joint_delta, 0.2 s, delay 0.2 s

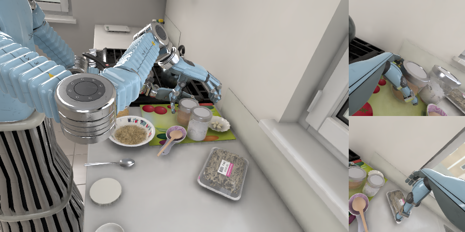R joints 64 57 -53 112 41 -78 66, 584 -131 1208, 0 0 -100, 100 0 0, 108, tips 16 23 126, 25 155 127, 7 155 127, -11 156 122, -28 156 103. L joints 26 12 1 56 86 -26 -8, 669 118 984, 22 -89 -39, -97 -24 0, 108, tips 16 -23 126, 25 -155 127, 7 -155 127, -11 -156 122, -28 -156 103. Torso joints 576. Camera 307 -734 1583, 28 77 -58, 96 -25 14

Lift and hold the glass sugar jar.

L525468534426554498388500
